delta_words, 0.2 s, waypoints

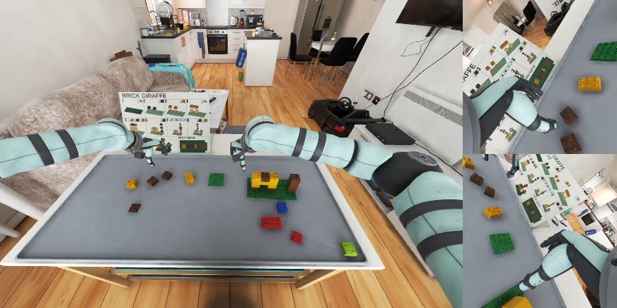R 23 410 404, 0 100 0, -47 0 88, 53, tips 13 -6 105, 12 84 105, 5 37 63. L -282 429 432, 0 100 0, -36 0 -93, 55, tips 12 -5 104, 18 -73 106, 3 -74 105. Base. Head 0 31. Camera 552, 0 68 73, 100 0 0

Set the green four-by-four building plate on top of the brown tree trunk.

R left 32 down 4 away 5 cw 9 close 1t500500500i500500500m500500499 Lt500500500i499500500m500500500 B500500500
